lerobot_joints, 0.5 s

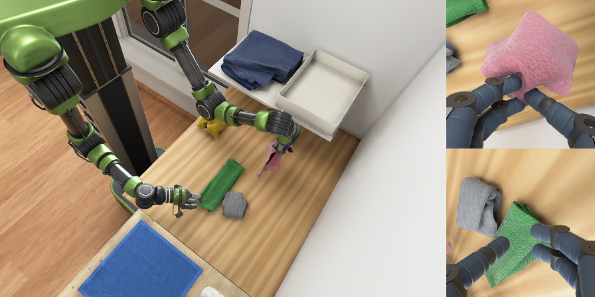R joints 0 -14 107 71 -51 104, 498 -80 88, 41 45 -79, -53 -59 -61, 21, tips 0 -20 146, 12 18 146, -12 19 146. L joints -2 34 91 -40 -104 -125, 656 270 262, 3 2 -100, 34 94 2, 0, tips 0 12 145, 12 -7 147, -12 -1 146. Torso joints 672. Base. Camera 809 -376 1241, -30 43 -85, 77 64 5
{"right_j1.pos": 0.5, "right_j2.pos": -14.4, "right_j3.pos": 107.4, "right_j4.pos": 71.4, "right_j5.pos": -50.5, "right_j6.pos": 104.1, "right_grip.pos": 17, "right_thumb_x.pos": 0.0, "right_thumb_y.pos": -19.8, "right_thumb_z.pos": 145.7, "right_index_x.pos": 11.5, "right_index_y.pos": 18.4, "right_index_z.pos": 146.5, "right_middle_x.pos": -11.5, "right_middle_y.pos": 18.6, "right_middle_z.pos": 146.4, "left_j1.pos": -2.2, "left_j2.pos": 33.6, "left_j3.pos": 90.7, "left_j4.pos": -40.1, "left_j5.pos": -104.0, "left_j6.pos": -124.6, "left_grip.pos": 0, "left_thumb_x.pos": 0.0, "left_thumb_y.pos": 12.3, "left_thumb_z.pos": 144.7, "left_index_x.pos": 11.5, "left_index_y.pos": -7.2, "left_index_z.pos": 146.9, "left_middle_x.pos": -11.5, "left_middle_y.pos": -1.4, "left_middle_z.pos": 145.9, "t1.pos": 672.4, "forward.pos": 0.0, "left.pos": 0.0, "turn_left.pos": 0.0}

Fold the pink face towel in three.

{"right_j1.pos": 0.5, "right_j2.pos": -14.4, "right_j3.pos": 107.4, "right_j4.pos": 71.5, "right_j5.pos": -50.5, "right_j6.pos": 104.1, "right_grip.pos": 17, "right_thumb_x.pos": 0.0, "right_thumb_y.pos": -20.4, "right_thumb_z.pos": 145.8, "right_index_x.pos": 11.5, "right_index_y.pos": 18.3, "right_index_z.pos": 146.5, "right_middle_x.pos": -11.5, "right_middle_y.pos": 18.7, "right_middle_z.pos": 146.3, "left_j1.pos": -6.3, "left_j2.pos": 37.3, "left_j3.pos": 101.6, "left_j4.pos": -43.3, "left_j5.pos": -107.9, "left_j6.pos": -137.9, "left_grip.pos": 0, "left_thumb_x.pos": 0.0, "left_thumb_y.pos": -17.3, "left_thumb_z.pos": 127.0, "left_index_x.pos": 11.5, "left_index_y.pos": 18.2, "left_index_z.pos": 133.5, "left_middle_x.pos": -11.5, "left_middle_y.pos": 20.9, "left_middle_z.pos": 132.7, "t1.pos": 672.4, "forward.pos": 0.2, "left.pos": 0.0, "turn_left.pos": 0.0}
